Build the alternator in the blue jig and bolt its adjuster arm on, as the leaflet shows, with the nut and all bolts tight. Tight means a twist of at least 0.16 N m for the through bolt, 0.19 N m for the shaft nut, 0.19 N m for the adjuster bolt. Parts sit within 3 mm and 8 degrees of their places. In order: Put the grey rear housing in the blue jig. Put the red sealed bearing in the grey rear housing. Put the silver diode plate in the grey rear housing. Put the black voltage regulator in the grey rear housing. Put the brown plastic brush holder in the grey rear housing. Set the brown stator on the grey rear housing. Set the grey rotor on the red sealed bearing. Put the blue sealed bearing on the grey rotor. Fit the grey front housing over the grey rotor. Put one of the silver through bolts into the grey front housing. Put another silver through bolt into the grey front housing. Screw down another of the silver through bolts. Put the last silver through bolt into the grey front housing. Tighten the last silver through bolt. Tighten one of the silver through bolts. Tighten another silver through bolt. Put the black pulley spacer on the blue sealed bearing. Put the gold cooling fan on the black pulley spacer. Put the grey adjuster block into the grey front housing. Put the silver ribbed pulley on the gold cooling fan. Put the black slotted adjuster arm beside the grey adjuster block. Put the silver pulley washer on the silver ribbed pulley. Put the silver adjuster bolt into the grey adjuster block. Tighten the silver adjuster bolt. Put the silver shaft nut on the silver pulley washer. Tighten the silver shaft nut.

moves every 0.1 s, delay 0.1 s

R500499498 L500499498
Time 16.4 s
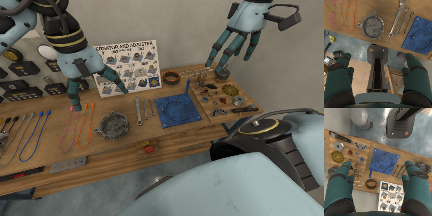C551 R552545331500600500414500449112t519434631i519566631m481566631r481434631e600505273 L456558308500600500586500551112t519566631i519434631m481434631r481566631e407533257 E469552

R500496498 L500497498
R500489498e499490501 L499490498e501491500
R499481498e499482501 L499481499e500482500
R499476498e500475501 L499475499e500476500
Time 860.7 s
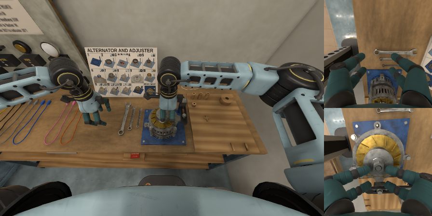C553 R507606318501600500496500600026t519479609i519521609m481521609r481479609e581549300 L437603313500600501501499600055t519535632i519464631m481465631r481535631e379543262 E500554

R495500507500439500500
R496500505501453500500
R498500503501470500500
hold
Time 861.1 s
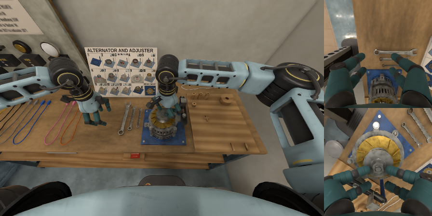C554 R506606321501600501431500572026t519479609i519521609m481521609r481479609e580549301 L437603313500600501501499600055t519535632i519464631m481465631r481535631e379543262 E500554

R500500499
R500500499500498500500
hold
R501499499
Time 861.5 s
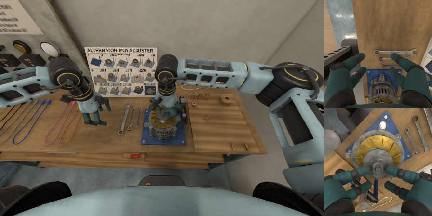C553 R505606321501600502422500562026t519479609i519521609m481521609r481479609e579550301 L437603313500600501501499600055t519535632i519464631m481465631r481535631e379543262 E500554

hold
Rt500504500i500495500m500495500r500505500
hold
R501499498t500505500r500505500
Rt500504500i500495500m500495500r500505500
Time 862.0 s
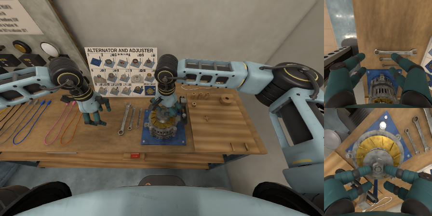C553 R505606321501600501422500562021t519481609i519518609m481518609r481482609e579549301 L437603313500600501501499600055t519535632i519464631m481465631r481535631e379543262 E500554

Rt500504500i500495500m500495500r500505500
Rt500504500r500505500
R501500499500501500500i500501500m500495500r500505500
R502500498500507500500t500499500m500495500r500505500
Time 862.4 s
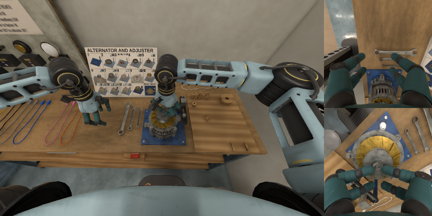C554 R505606321501600501422500562012t519486609i519514609m481513609r481487609e579549301 L437603313500600501501499600055t519535632i519464631m481465631r481535631e379543262 E500554

R504500497500516500500m500495500r500505500
R505500495500533500500m500495500r500505500
R507500493500549500500m500497500r500503500e505498498
R507500490500562500500t500503498i500495497m500497497r500503497e505498499
